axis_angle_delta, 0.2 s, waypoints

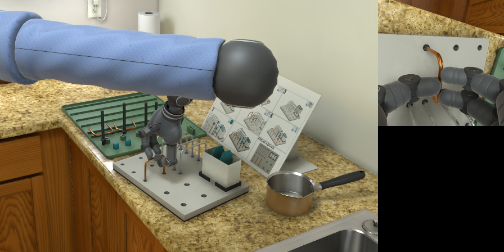R 568 -331 92, 9 39 -92, 21 89 40, 0, tips 0 -12 159, 15 9 160, -15 9 160. Base. Camera -488 -1189 839, 74 52 -43, 59 -81 4

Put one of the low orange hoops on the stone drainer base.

position: 0.0 0.0 -0.2; rotation: 0.12 0.11 -0.99 0.5; thumb: 0.0 0.2 -0.2; index: 0.0 -0.2 -0.2; middle: 0.0 -0.2 -0.2
base: 0.0 0.0 0.0
